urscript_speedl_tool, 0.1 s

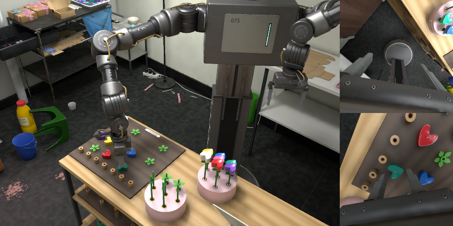R -197 979 979, 0 100 1, -15 -1 99, 48. L 441 722 1035, 0 100 0, -100 0 7, 110. Camera 1043, 0 60 80, 100 0 0

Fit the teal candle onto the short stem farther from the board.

speedl(in_tool([-0.001, -0.002, 0.007, 0.00, 0.00, 0.00]), a=5) # right
rq_move(143) # right
speedl(in_tool([0.000, 0.000, 0.000, 0.00, 0.00, 0.00]), a=5) # left
rq_move(0) # left
